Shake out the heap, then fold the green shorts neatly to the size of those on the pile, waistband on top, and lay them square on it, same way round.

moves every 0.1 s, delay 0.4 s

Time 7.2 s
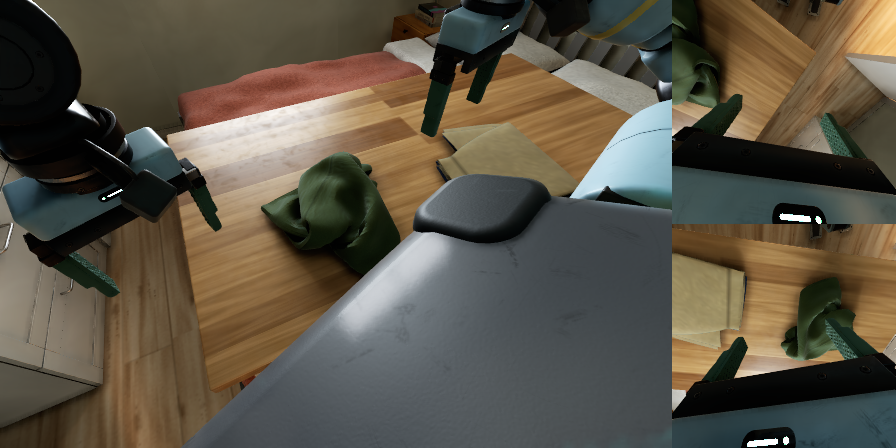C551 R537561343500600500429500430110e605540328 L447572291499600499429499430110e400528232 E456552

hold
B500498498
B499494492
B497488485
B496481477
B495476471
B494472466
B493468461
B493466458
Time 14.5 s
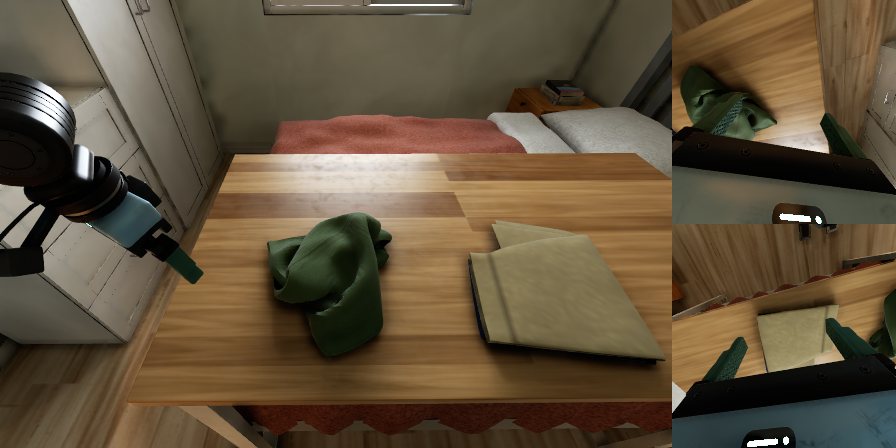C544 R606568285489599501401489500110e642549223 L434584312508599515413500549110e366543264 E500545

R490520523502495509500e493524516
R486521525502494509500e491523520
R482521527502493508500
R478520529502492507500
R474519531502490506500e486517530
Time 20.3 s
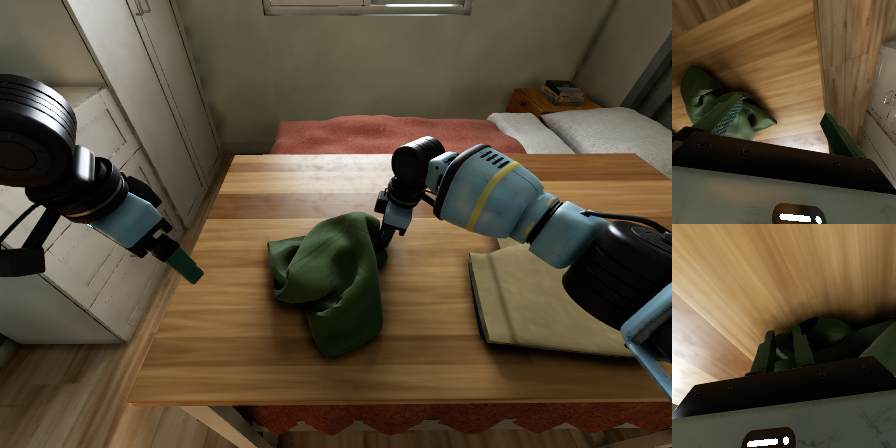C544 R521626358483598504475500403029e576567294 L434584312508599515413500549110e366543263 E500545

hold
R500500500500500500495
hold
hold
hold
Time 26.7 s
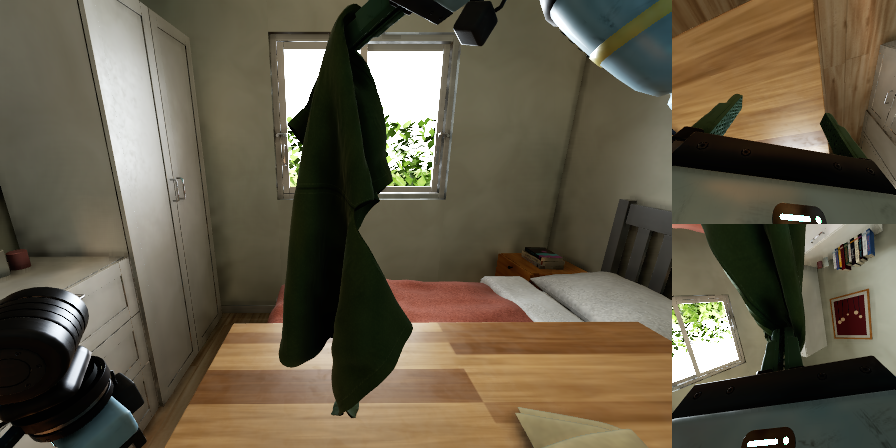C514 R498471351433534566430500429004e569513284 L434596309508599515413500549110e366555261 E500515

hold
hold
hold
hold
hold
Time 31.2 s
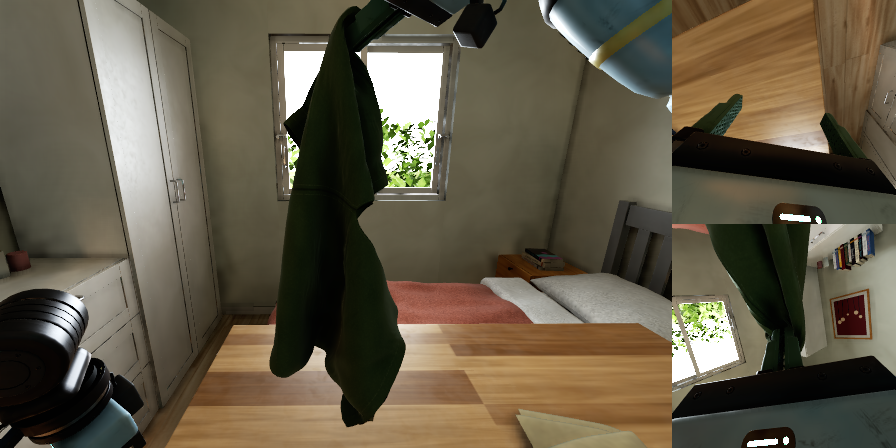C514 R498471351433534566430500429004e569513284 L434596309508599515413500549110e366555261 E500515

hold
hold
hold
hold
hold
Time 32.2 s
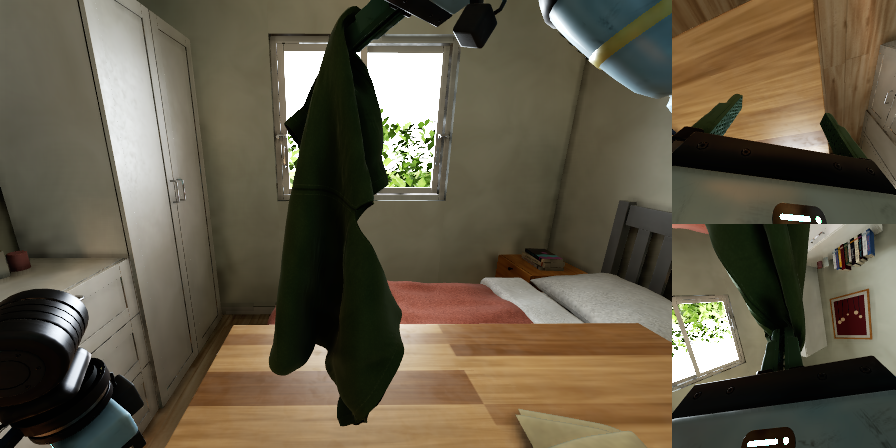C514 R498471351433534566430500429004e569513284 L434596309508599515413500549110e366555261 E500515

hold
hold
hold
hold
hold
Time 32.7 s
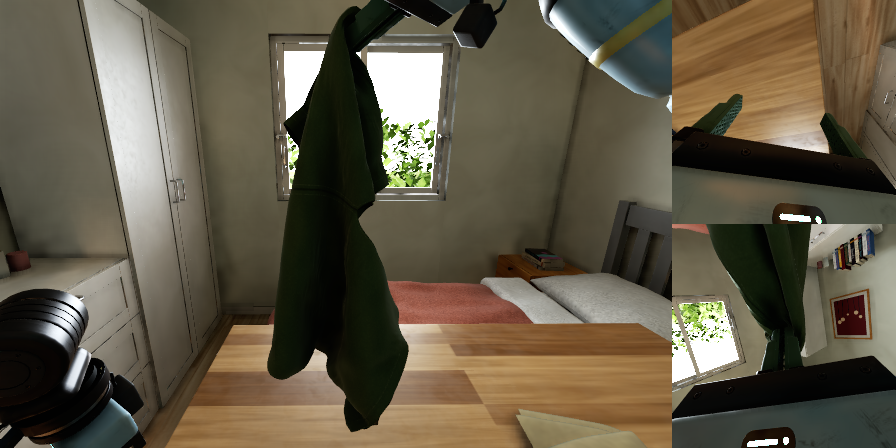C514 R498471351433534566430500429004e569513284 L434596309508599515413500549110e366555261 E500515

hold
hold
hold
hold
hold
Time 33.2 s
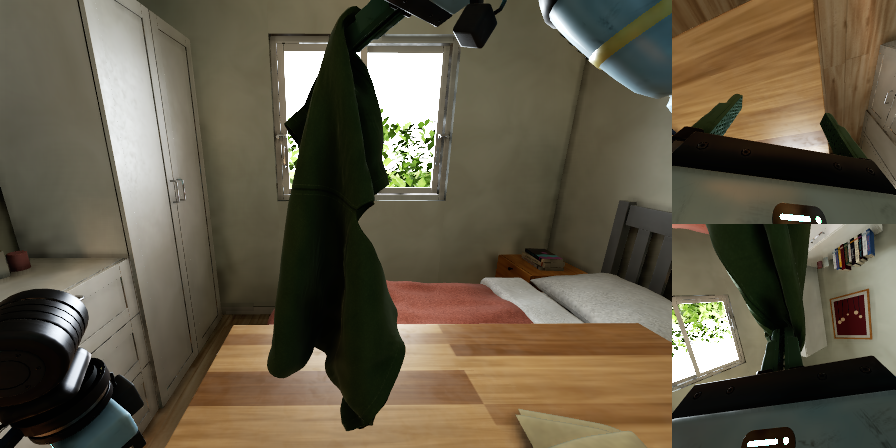C514 R498471351433534566430500429004e569513284 L434596309508599515413500549110e366555261 E500515

hold
hold
hold
hold
hold
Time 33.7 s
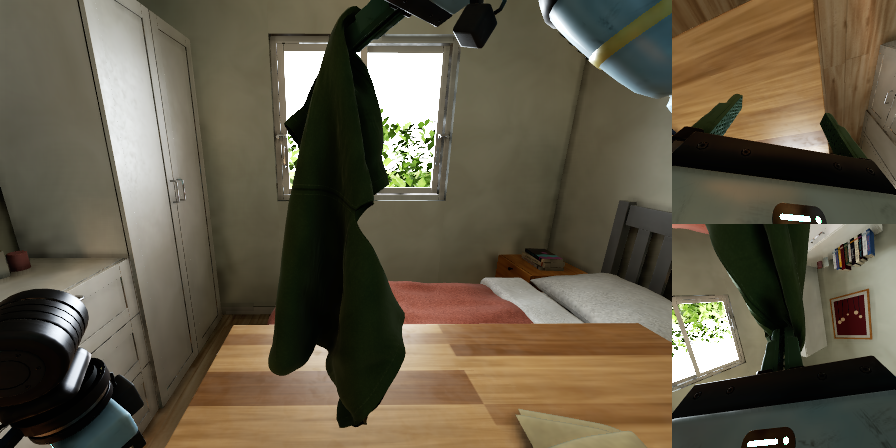C514 R498471351433534566430500429004e569513284 L434596309508599515413500549110e366555261 E500515

hold
hold
hold
hold
hold
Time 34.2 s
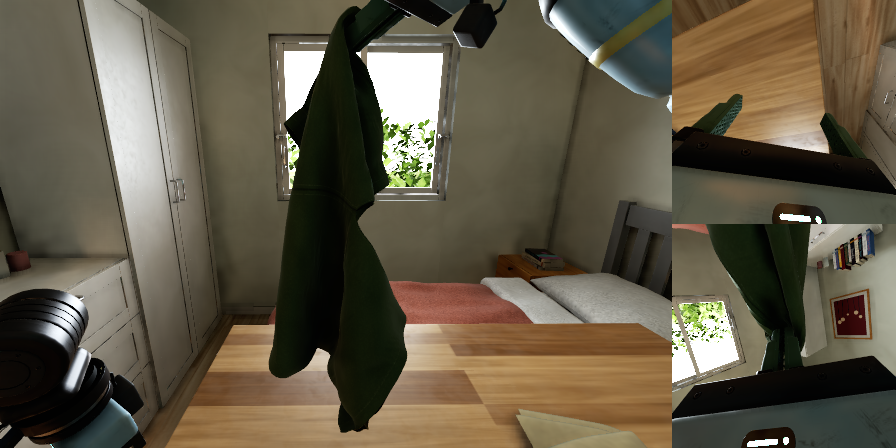C514 R498471351433534566430500429004e569513284 L434596309508599515413500549110e366555261 E500515

hold
hold
hold
hold
hold
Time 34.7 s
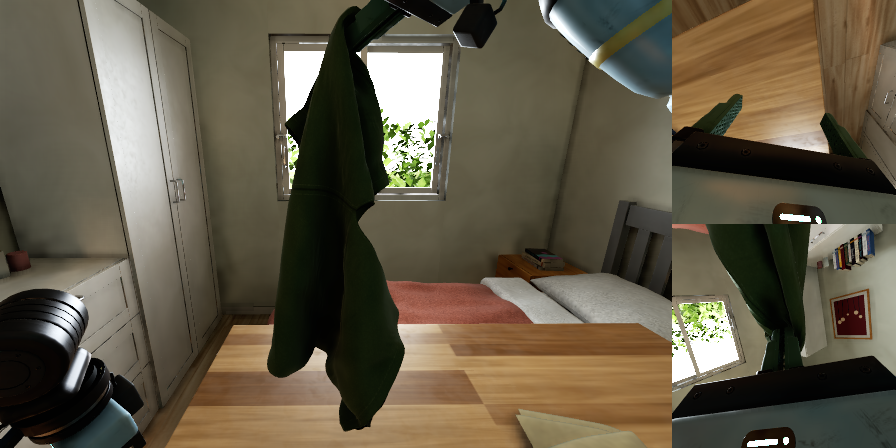C514 R498471351433534566430500429004e569513284 L434596309508599515413500549110e366555261 E500515

hold
hold
hold
hold
hold
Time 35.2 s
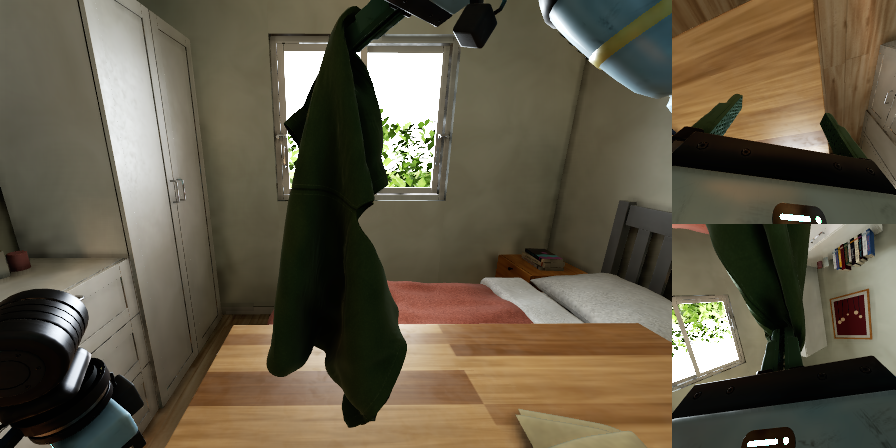C514 R498471351433534566430500429004e569513284 L434596309508599515413500549110e366555261 E500515

hold
hold
hold
hold
hold
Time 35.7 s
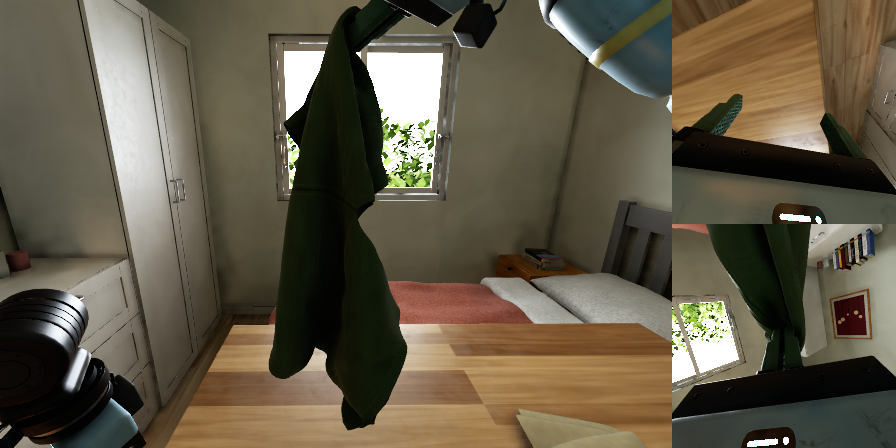C514 R498471351433534566430500429004e569513284 L434596309508599515413500549110e366555261 E500515

hold
hold
hold
hold
hold
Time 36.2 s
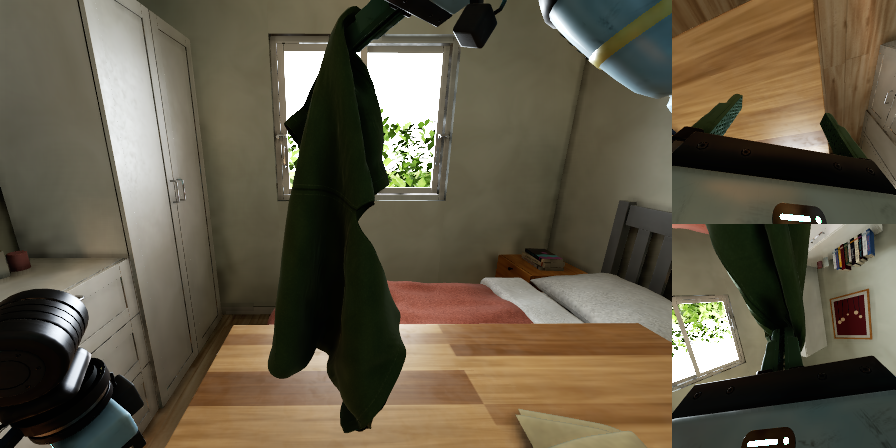C514 R498471351433534566430500429004e569513284 L434596309508599515413500549110e366555261 E500515

hold
hold
hold
hold
hold
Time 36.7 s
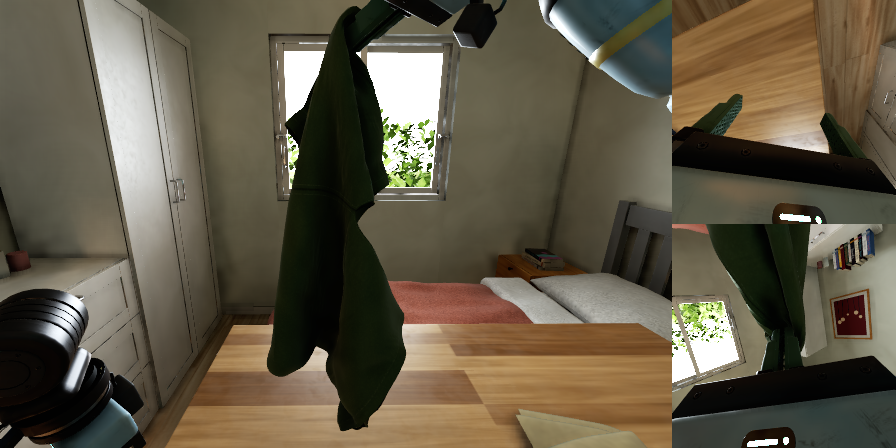C514 R498471351433534566430500429004e569513284 L434596309508599515413500549110e366555261 E500515

hold
hold
hold
hold
hold
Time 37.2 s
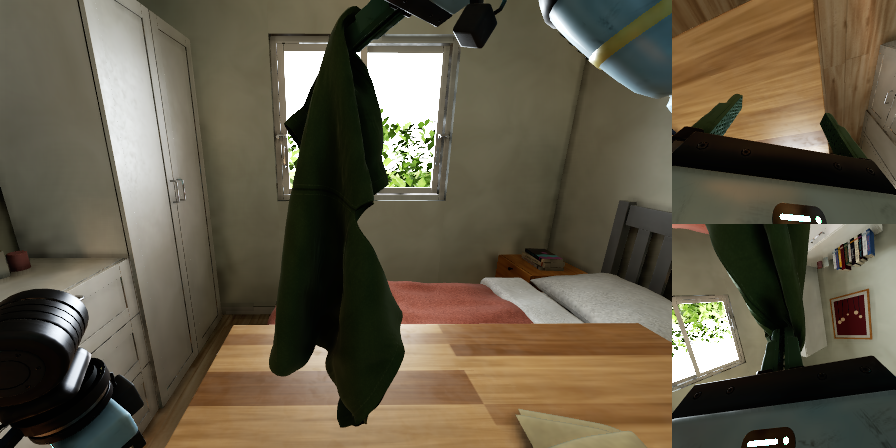C514 R498471351433534566430500429004e569513284 L434596309508599515413500549110e366555261 E500515

hold
hold
hold
hold
hold
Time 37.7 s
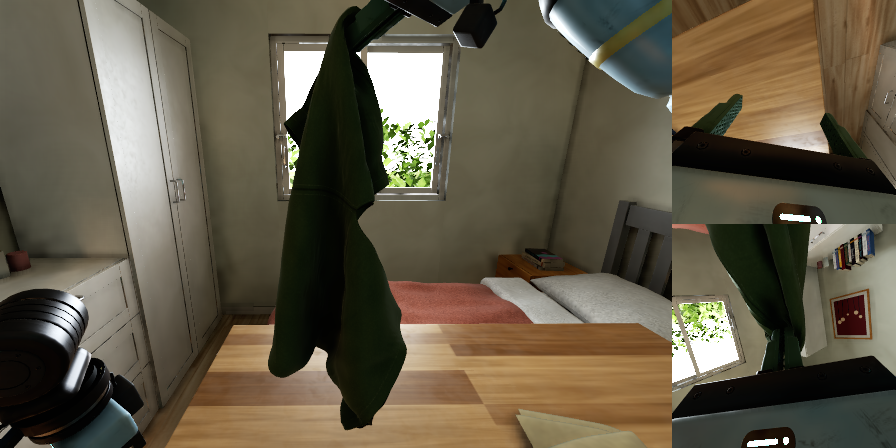C514 R498471351433534566430500429004e569513284 L434596309508599515413500549110e366555261 E500515

hold
L501490503504502497470
L502479507508504494500
L502473510510505492500
L502472511511506491500
L502470512512506491500
L503468512512506491500e492494487
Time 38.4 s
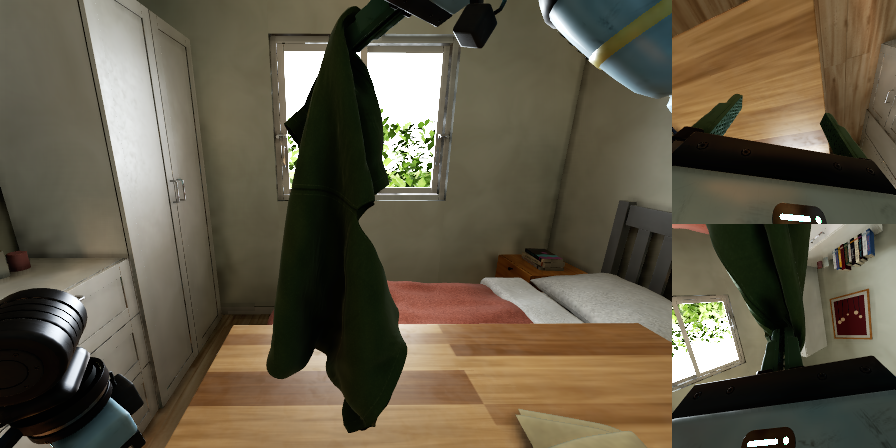C514 R498471351433534566430500429004e569513284 L434595310510598517413500550105e365555260 E500515

L503466513513506490500
L503465514513507489500
L503464515513507489500
L502462517514507489500
L503461517513507488500
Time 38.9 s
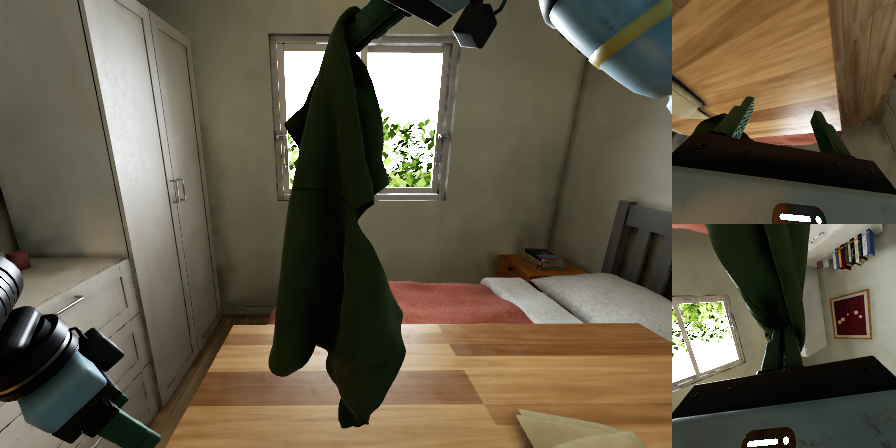C514 R498472351433534566430500429004e569513284 L435579316527590534419502559080e361553254 E500515

L505461516512508487500
L507461516511509487500e501499502
L508461517511509487500e503500506
L510461517510509486500e505499509
L511463517509508486500e508502514
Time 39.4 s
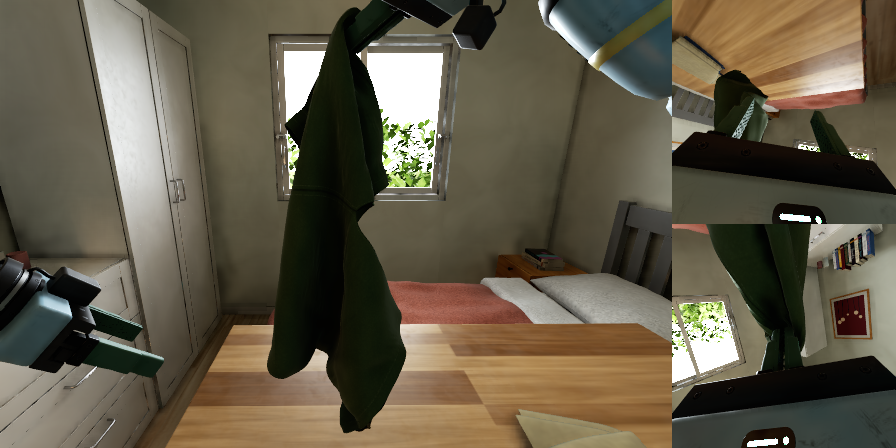C514 R498472351433534566430500429004e570514284 L437560324550572549428502570080e359553249 E500515

L512463517509508487500e510503517
L512467517509508488500e511503518
L512467516508507488500
L512469515508507489500
L512471514507507490500
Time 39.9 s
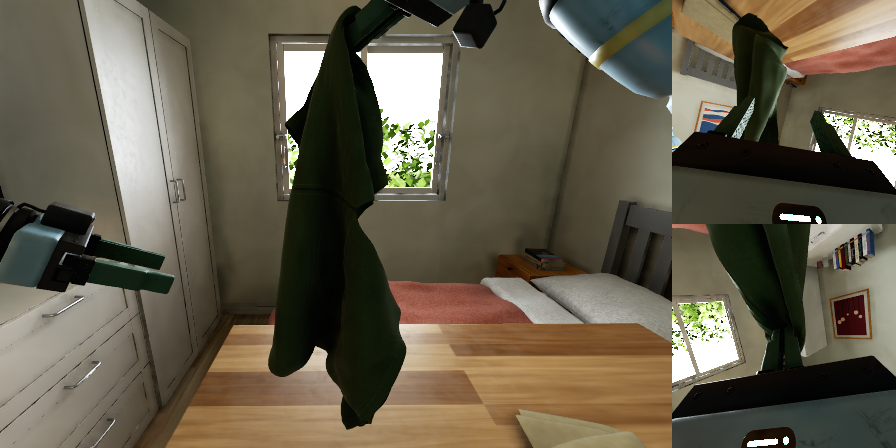C514 R498471351433534566430500429004e570513284 L442539333573546551442503581080e361553254 E500515

L510475513506505491500
L506485508504503494500
L502495503
hold
L500500499
